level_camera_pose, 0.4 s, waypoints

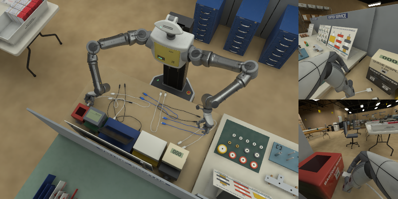R -614 1810 822, -31 76 -57, -88 1 48, 3, tips 17 37 122, 19 64 123, 7 50 66, -11 47 59. L 284 1614 514, -44 85 -29, -55 0 83, 15, tips 16 -29 122, 18 -73 124, 7 -47 80, -11 -44 71. Base. Camera 1838, -5 90 43, 100 5 0
R346952455469576443412501548003t500500500i500500500m500500500r500500500 L571904379456585471445500583015t500500500i500500500m500500500r500500500 B500500500

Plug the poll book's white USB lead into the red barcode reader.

R347953455474577442408499539000t501517493i503481490m500499501r500500501 L571904378456585471445499583015t500501500r500499500
